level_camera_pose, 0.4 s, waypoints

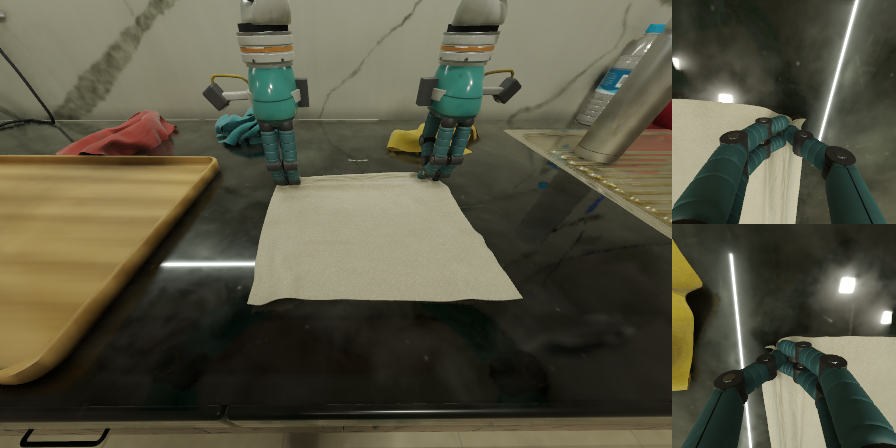R 156 184 334, 1 100 -1, 9 -2 -100, 0, tips 0 -5 145, 12 2 147, -12 -1 146. L -76 184 318, 1 100 -2, -8 2 100, 0, tips 0 7 146, 12 -3 147, -12 -4 147. Base. Head 0 42. Camera 1051, 0 67 74, 100 0 0
R539546333501600499509498400000t500500500i500500500m500500500 L481546329501600498492502600000t500500500i500500500m500500500 B500500500 E500500

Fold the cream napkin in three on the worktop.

R539544332501600503507502400000t500522487i500482491m500485492 L481544328501600502493498600000t500477488i500518491m500517491
